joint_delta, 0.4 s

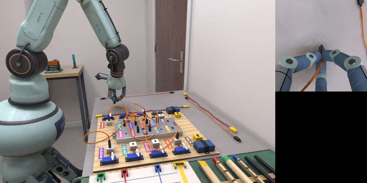R joints 8 19 129 38 39 -83, 326 41 49, -8 38 -92, 76 62 19, 2, tips 0 -8 146, 8 5 147, -8 4 147. Torso joints 270. Base. Camera 302 -831 367, 15 94 -31, 98 -17 -4

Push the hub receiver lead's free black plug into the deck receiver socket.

R385449537252368824499t500501500i498499499m501499500 B500500500
